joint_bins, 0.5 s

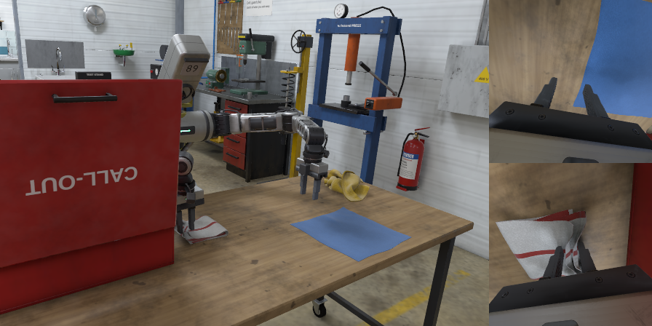R joints 83 39 -83 99 -93 90 58, 457 -147 24, 0 6 -100, 2 -100 -6, 28. L joints 101 48 -100 78 98 -90 -59, 521 302 81, 1 0 -100, 100 1 1, 51. Torso joints 293. Base. Camera 1470 -650 573, -78 55 -28, 56 83 5

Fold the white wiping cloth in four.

136 130 123 128 124 144 127 65 128 128 128 128 128 128 128 117 128 128 128 128
